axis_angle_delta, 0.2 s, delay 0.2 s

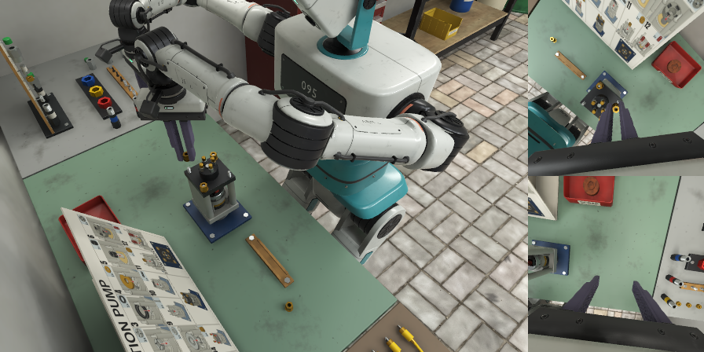R 377 -361 192, 0 0 -100, 4 -100 0, 77. L 402 -112 231, -1 1 -100, 80 -59 -1, 14. Base. Camera 574 458 815, -36 -54 -76, -82 57 -1

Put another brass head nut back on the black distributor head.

right position: 0.0 0.0 0.0; rotation: 0.85 0.51 0.14 0.1
left position: 0.1 -0.7 -3.1; rotation: -0.13 -0.12 0.98 4.4; gripper: 0.0
base: 0.0 0.0 0.0
